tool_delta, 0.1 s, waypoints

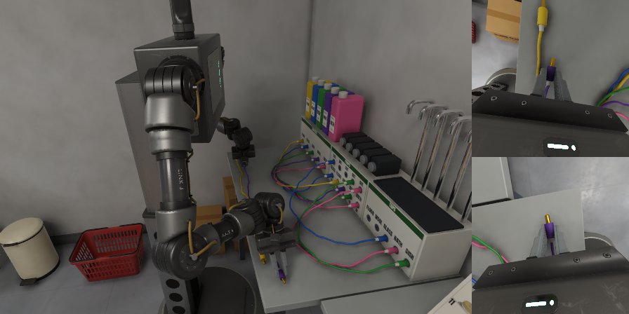R 95 710 598, 13 90 -41, -97 4 -22, 16. L 2 709 1276, 1 90 43, 100 -4 6, 16. Base. Camera 745, -3 46 89, 100 6 0

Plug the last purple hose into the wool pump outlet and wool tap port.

R506484478512499489484 L503521475488498512484 B500500500
